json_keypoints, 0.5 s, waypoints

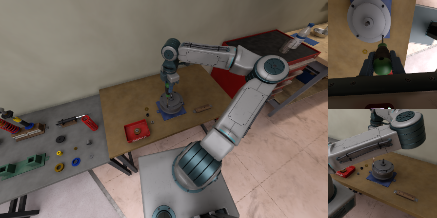R 473 2 279, 0 2 -100, -97 -25 0, 31. Base. Head -12 55. Camera -6 134 797, 55 -12 -82, -22 -98 0
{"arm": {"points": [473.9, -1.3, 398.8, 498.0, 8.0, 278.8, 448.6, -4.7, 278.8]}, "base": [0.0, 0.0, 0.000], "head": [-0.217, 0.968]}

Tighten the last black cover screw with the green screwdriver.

{"arm": {"points": [474.7, -0.4, 388.8, 487.8, 16.5, 268.9, 458.8, -13.2, 268.7]}, "base": [0.0, 0.0, 0.001], "head": [-0.216, 0.968]}
